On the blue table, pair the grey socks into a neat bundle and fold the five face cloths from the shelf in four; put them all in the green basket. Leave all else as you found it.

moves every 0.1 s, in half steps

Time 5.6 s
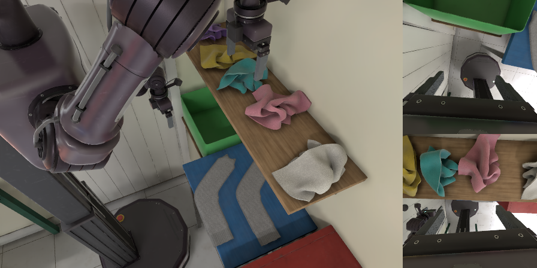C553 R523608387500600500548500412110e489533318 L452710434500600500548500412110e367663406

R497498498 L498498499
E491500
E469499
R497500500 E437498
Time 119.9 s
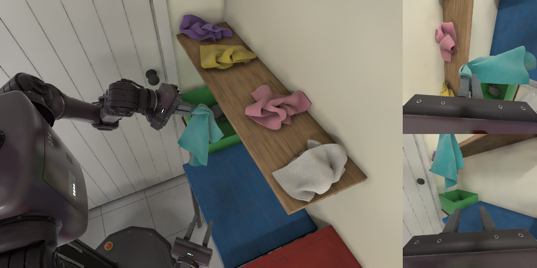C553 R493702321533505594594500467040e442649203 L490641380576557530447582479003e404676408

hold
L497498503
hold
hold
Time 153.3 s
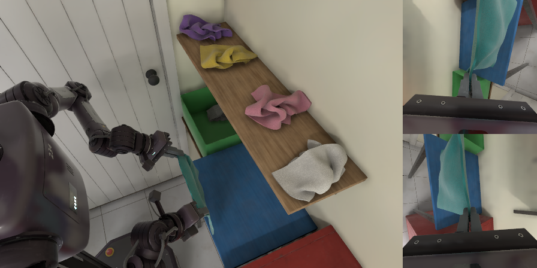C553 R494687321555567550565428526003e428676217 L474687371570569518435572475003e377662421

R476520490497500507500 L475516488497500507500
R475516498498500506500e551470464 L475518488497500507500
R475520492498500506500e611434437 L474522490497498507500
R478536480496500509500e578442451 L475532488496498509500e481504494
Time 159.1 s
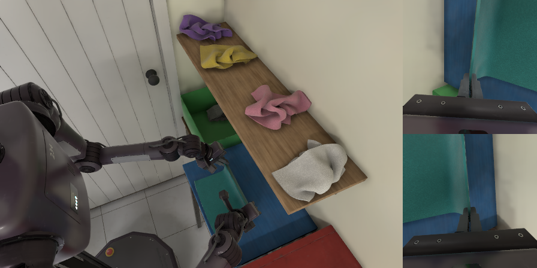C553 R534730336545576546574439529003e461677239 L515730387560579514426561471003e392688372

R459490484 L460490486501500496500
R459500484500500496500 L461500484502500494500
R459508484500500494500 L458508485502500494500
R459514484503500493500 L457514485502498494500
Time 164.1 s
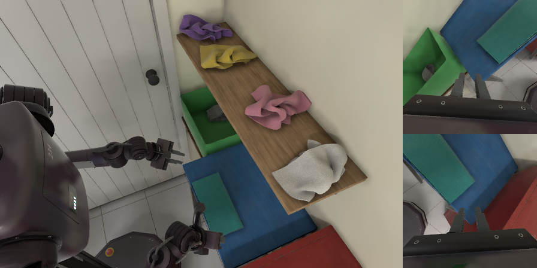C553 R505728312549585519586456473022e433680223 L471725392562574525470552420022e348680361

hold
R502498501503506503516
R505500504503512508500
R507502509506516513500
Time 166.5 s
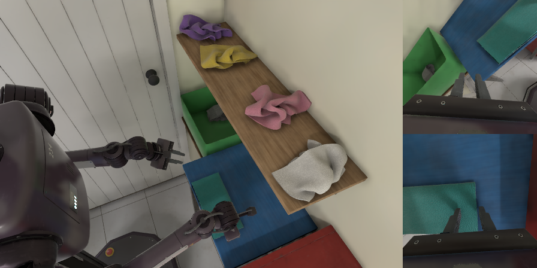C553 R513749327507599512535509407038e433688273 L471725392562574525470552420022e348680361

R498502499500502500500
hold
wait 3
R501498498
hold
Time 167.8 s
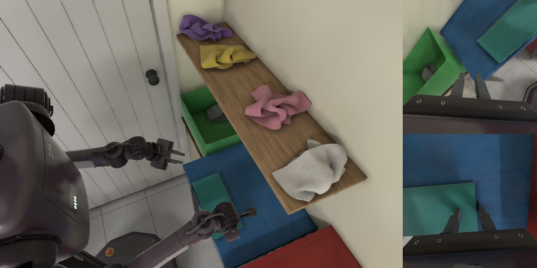C553 R513750327507599512534509406038e433687273 L471725392562574525470552420022e348680361

R500502500
hold
R498502499
R498504499
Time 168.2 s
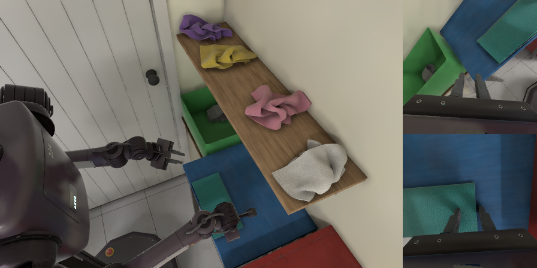C553 R514750327507599512534509406038e433687274 L471725392562574525470552420022e348680361

hold
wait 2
R500502500
R500504500
hold
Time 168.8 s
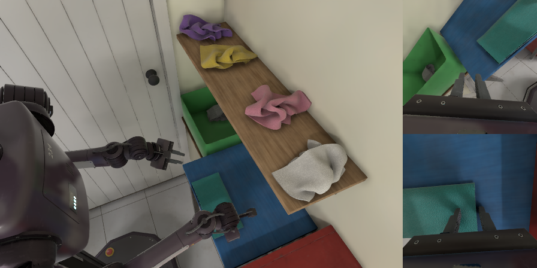C553 R514751328507599512534510406038e433687274 L471725392562574525470552420022e348680361

R499502497
hold
hold
R498504499
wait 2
R499504497500500500462
hold
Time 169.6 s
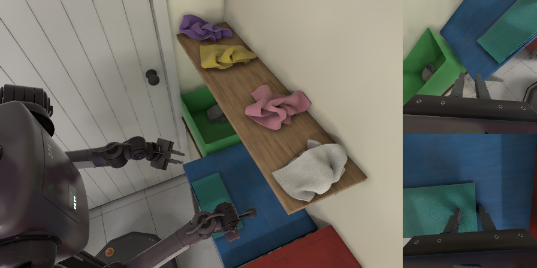C553 R514751328506599513534510407038e433687274 L471725392562574525470552420022e348680361

hold
hold
hold
R500506496
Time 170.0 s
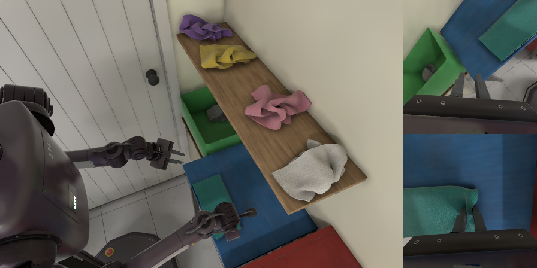C553 R514751328507599513534510407010e433687274 L470725392562574525470552420022e348680361

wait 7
R498510495
hold
R499508493
hold
hold
R498506495
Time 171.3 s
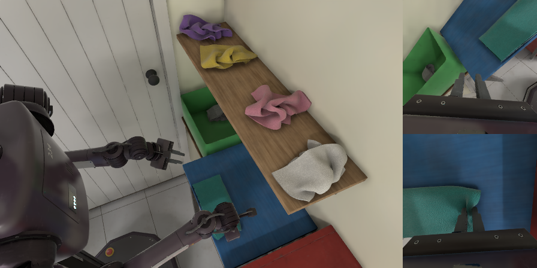C553 R514751328507599513534510407010e433687274 L470725392562574525470552420022e348680361

R498498495498500499500 L500498500
R496488499496500499500 L499496504
R494474504495500496500 L495496507
R494462509 L490496509
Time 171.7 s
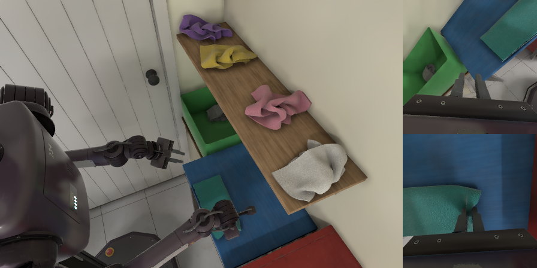C553 R513748329508599511534508406009e434688272 L470725393562574525470552420022e347680361

R491460512498500495500 L490496509498500499500
R491462516496500494500 L492496510498498499500
R491466518498500495500 L491496512494492498500
R492468520500502494500 L490496513489486496500
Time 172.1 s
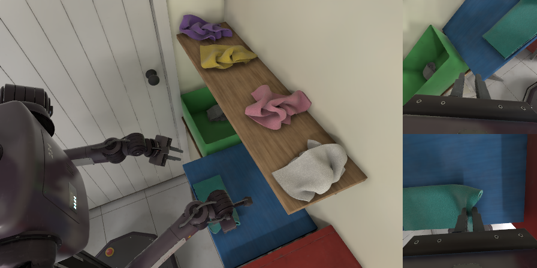C553 R512740332512599509535504406009e436688270 L469724395562574525473550418022e347680360

R490468526499500493500 L490494513487484495500
R488470530499500493500 L488494513487484495500
R487472533500500494500 L488494513487484495500
R484474535500500494500 L488494513485484494500e511502468
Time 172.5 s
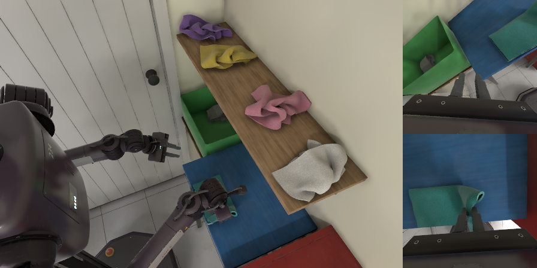C553 R509733339517598509534502406009e439687269 L467723399562574525485542411022e347679355

R484480535499500493500 L490494513485484494500e513502468
R487486533499500493500 L491496512487484495500e512502475
R487494533498500495500 L493496508489486496500
R487498533495500496500 L493496508491488496500
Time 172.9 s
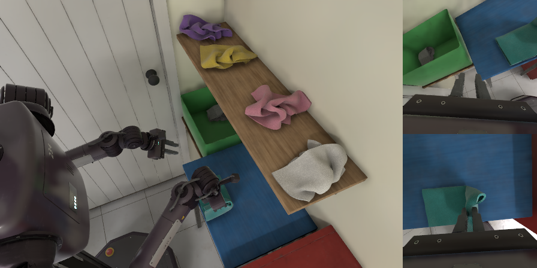C553 R506731347522597507534499406009e444686270 L465722401562574524498533406022e349679348

R487502533493500497500 L493496508493490497500
R485506533492500499500 L493496508493492497500
R485510533492500499500 L493496506493492497500
R485512531490500498500 L496494505494492498500
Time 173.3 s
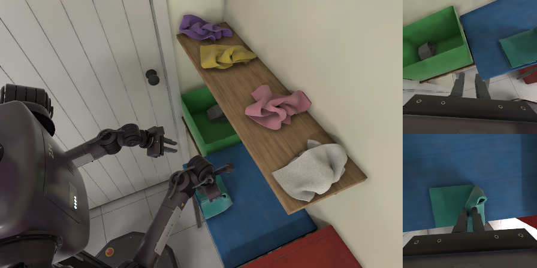C553 R504732354523597501534492406009e449684275 L464722403562574524505527404022e351679345

R485514531492500499500 L496494505494492498500
R489516528494500500500 L497496503494492498500
R490514520496500500500 L497498501496494499500
R493510512496500499500
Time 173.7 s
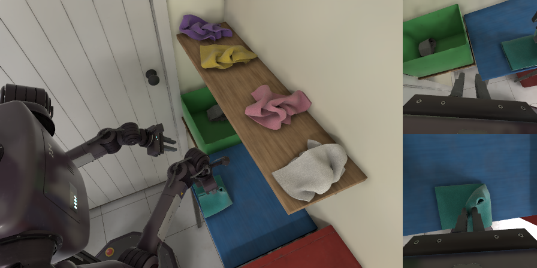C553 R501736361524597495534487407009e450681282 L463721404562575525511523403022e352680344

R496504505 L498496499498500499500
hold
L499498497
hold
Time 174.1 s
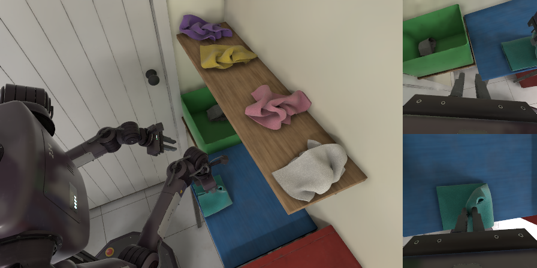C553 R501736361524597494534486407009e451681283 L463721405562575524511522403022e353680343

hold
hold
hold
L500498496
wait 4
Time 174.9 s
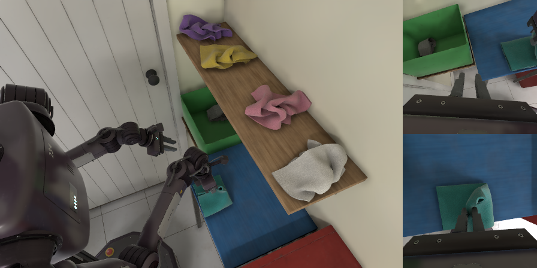C553 R501736361524597494534486407009e451681283 L463721404562575524511522403022e352680343

Re504500495
hold
Re507500492
hold
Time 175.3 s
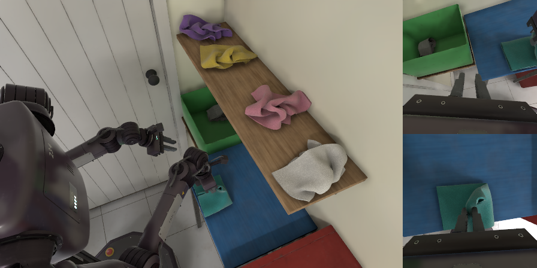C553 R501736362525597494534486407009e452681282 L463721404562575524511522403022e352680343

Re508498497
hold
Re510496502
hold
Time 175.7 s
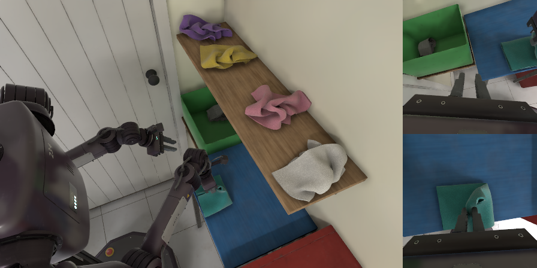C553 R501736362525597494534486407009e453680281 L463721404562575524511522403022e352680343

Re512492507
R498500499
R497500503501500503500
R494502510503500503500
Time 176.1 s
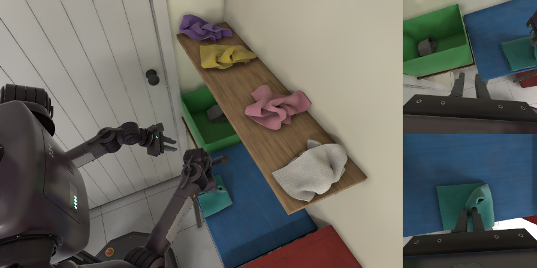C553 R501737362524597494534486407009e454679282 L463721404562575524511522403022e352680343

R491506518505500504500e503492519
R491510522507500505500
R491512522506500507500
R490514520506500507500
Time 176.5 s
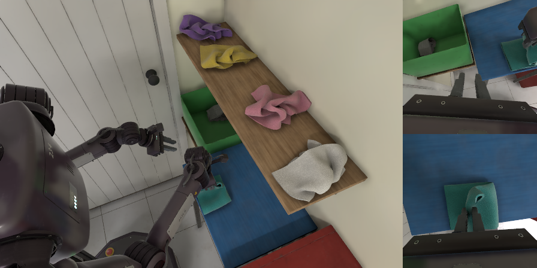C553 R499739367520598498534491407009e455678285 L463721404562575524511522403022e352680343

R491516518507500505500
R494518515
R495518513504500500500
R494516509504500500500
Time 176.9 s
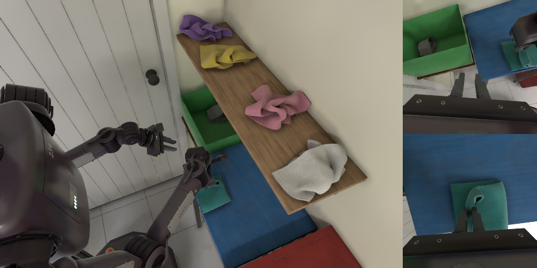C553 R498743371518598501534495406009e455677288 L463721404562575524511522403022e352680343

R496514505
R497510503502500501500
hold
hold
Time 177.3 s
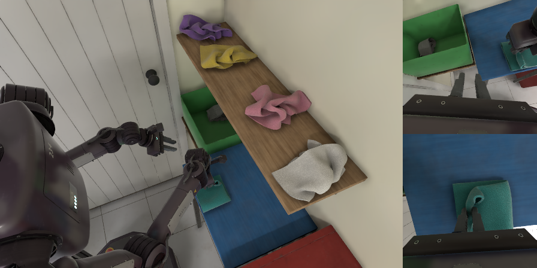C553 R497746372517598503535497406009e455677288 L463721404562575524511522403022e352680343

hold
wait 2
Re509494504
hold
Re515490506
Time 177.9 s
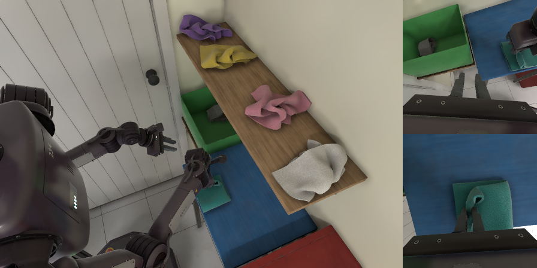C553 R497746372517598503534497406009e456676288 L463721404562575524511522403022e352680343

R498498499500500500535
R499496502
R497498503
R497496503
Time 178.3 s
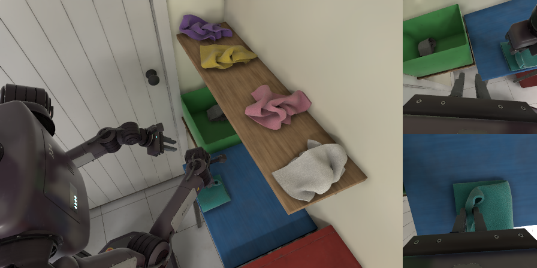C553 R497746373517598503535496406022e457675289 L463721404562575524511522403022e352680343

R497498503
R497498503
R497496503
R497496503e508492507
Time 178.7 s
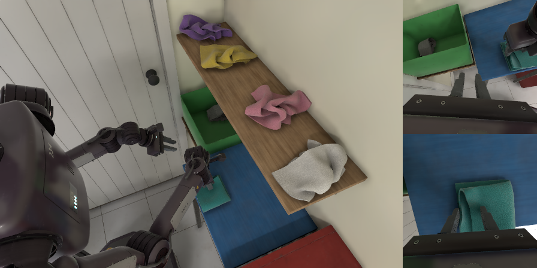C553 R496745374517598503534496406044e457675290 L463721404562575524511522403022e352680343

R497496501e508492507
Re505496504
hold
hold
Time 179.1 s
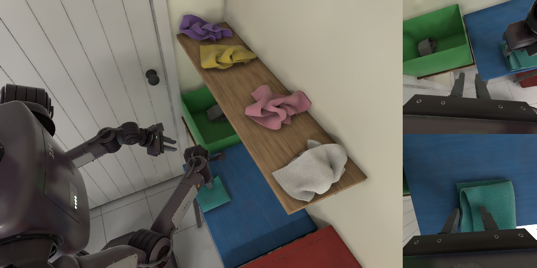C553 R496745374517598503534496406044e458674291 L463721404562575524511522403022e352680343

hold
R497480497503498497500
R495460496507498494500
R496444490510498491500
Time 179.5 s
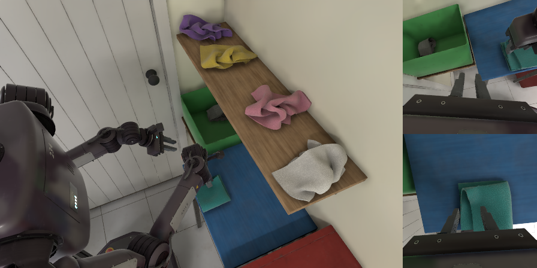C553 R496739374520598506535499406044e457676288 L463721404562575524511522403022e352680343

R497438480512496487500
R500444461509498484500
R505454444507500481500
R509460428507500481500
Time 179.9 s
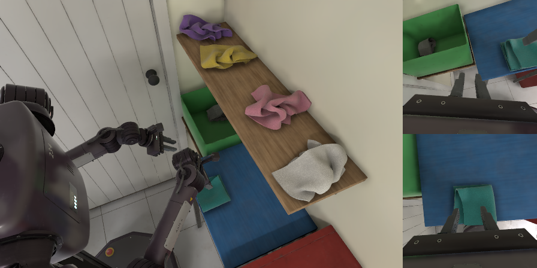C553 R496728365532594514537501407044e456681275 L463721404562575524511522403022e352680343

R514464417507500483500
R517464414505500483500
R521462416506500481500
R524460424507500481500
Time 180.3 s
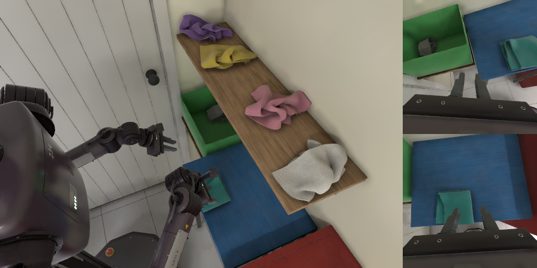C553 R501720347545587518537500407044e457682254 L463721404562575524511522403022e352680343

R528458431507500481500
R529454438507500481500
R528450440508502480500e538452422
R526450439506502479500e545440421
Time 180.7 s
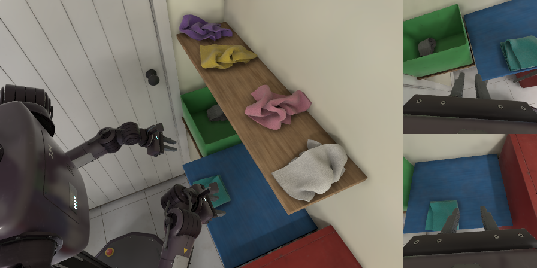C553 R507709333558578523537501407044e463675236 L463721404562575524511522403022e353680343

R526448439506500481500e542430422
R524452445507500483500e538426427
R522456451507500483500e531422435
R517466464505500487500e521438452
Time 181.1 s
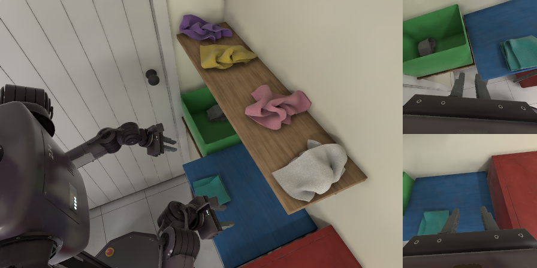C553 R512699321567569527537500407044e472658219 L463721404562575524511522403022e352680344

R510476476503500493500e514456471
R504488489501500496500e505476487
Re501492496 L497500501
hold
hold
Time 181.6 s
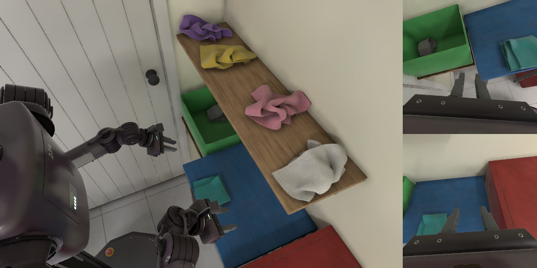C553 R514697319569567528537501407044e473652215 L463721404562575524511522403022e352680343

hold
hold
R496498500
R495500502
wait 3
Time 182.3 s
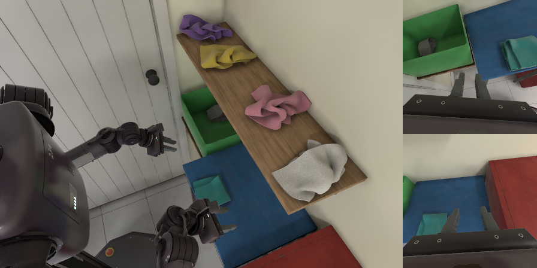C553 R513697319569567527537501407044e473652216 L463721404562575524511522403022e352680344

R498504510499500502519 L498502495505502498528
R499512519498500506500 L497506490512508496500
R498522527496500509500 L496512483519512497500
R499528534496500511500 L496516479524516494500
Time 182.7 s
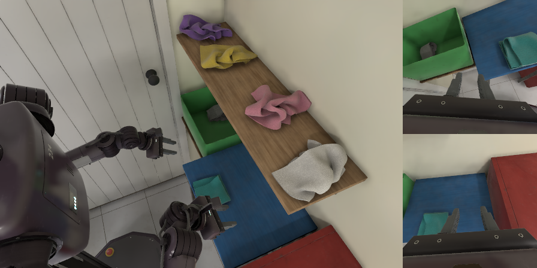C553 R513700323566570527537501407044e471659220 L463723402565571527506530405040e348678344

R500532539493500512500 L494518476526518495500
R500532539493500512500 L497518475526518495500
R500532539495500513500 L499518471526516493500
R501532539495500513500 L499518470526516493500
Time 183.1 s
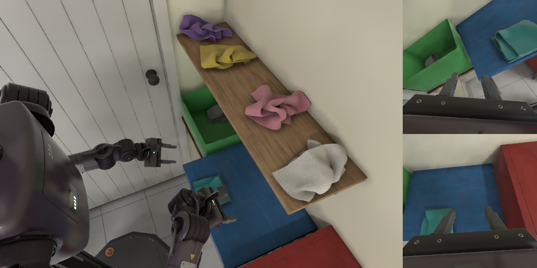C553 R514708332559578523537500407063e466671234 L463727396571563531496548413050e342674345

R501532539495500513500 L501518470526518495500
R501532539495500513500 L502518468526518495500
R501530541496500511500 L502518468526518495500
R501530541496500511500 L504520467526516495500
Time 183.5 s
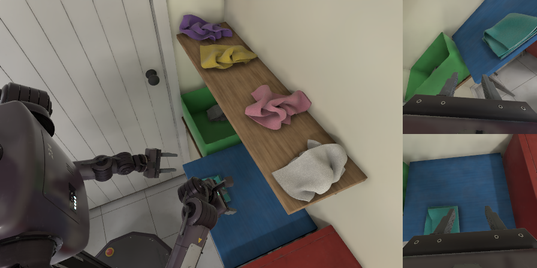C553 R515715341551584520537500407063e464677247 L464731390578554533486565425050e339672347

R503530540495500513500 L505520465526514495500
R504530543495500513500 L506520464527514496500
R505528547496500511500 L506522464529512497500
R507526548496500511500 L507522462529510499500
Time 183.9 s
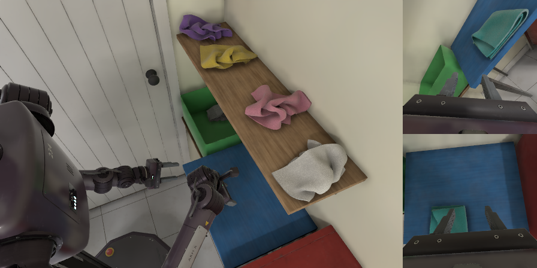C553 R516722350542589516537500407063e464678261 L465736382583544535482579442050e340673347

R508526549496500511500 L508522458529510499500
R510528551497500512500 L511524457529510497500
R508528549497500512500 L511524457529510497500
R506528545496500511500 L512522455529512499500
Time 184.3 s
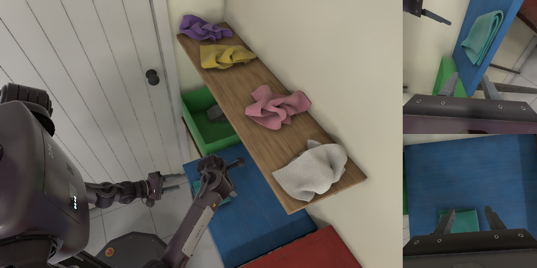C553 R518729362534593513537500407063e466675275 L468741373586535537479591463050e344676346

R505532541496500511500e519468561 L512522453529512499500
R503536536496500511500 L513522456529510499500
R498538527496500511500 L515520457527508498500
R494542519498500510500 L519518458524508494500
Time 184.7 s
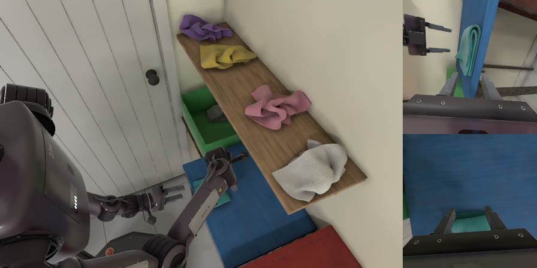C553 R519737370525596509537499407063e469668287 L471746363589526537478596485050e350679345

R494550510 L536516469516506493500
R493552506 L551512481507502492500
R494544504 L548508487503500493500
R497530501 L533506492502500494500
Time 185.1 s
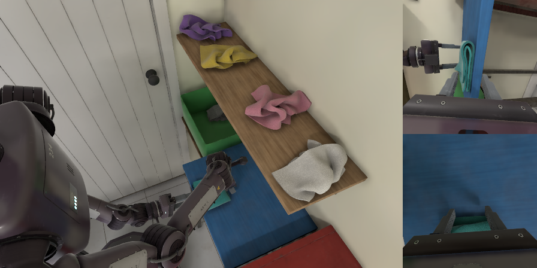C553 R518748372523597509536500407063e468666293 L480750358591518536484598493050e361683344

R496514499 L517502496
hold
hold
hold
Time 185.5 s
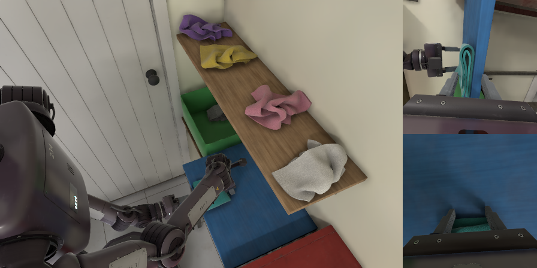C553 R518750372523597509536500407063e468666293 L483750358592516536485599494050e364684344

hold
hold
hold
R499496497 L499498502
hold
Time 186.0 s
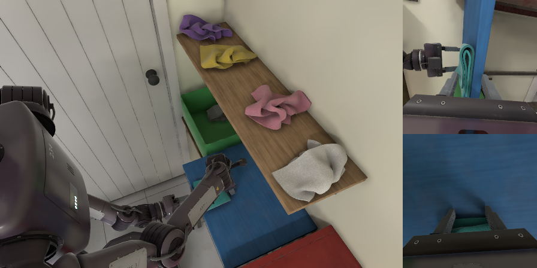C553 R518750372523597509537500407063e468666293 L483750358592517536485599494050e364684344

R499498497
hold
hold
R494500498
R489500496
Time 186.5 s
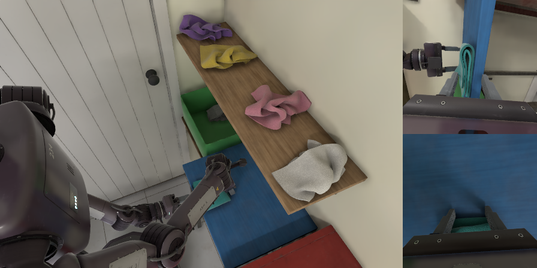C553 R517750372523597509536500407063e468666293 L483750358592517536485599494050e364684344

R482502491499498502500
R478500489
R478500489
R478500489
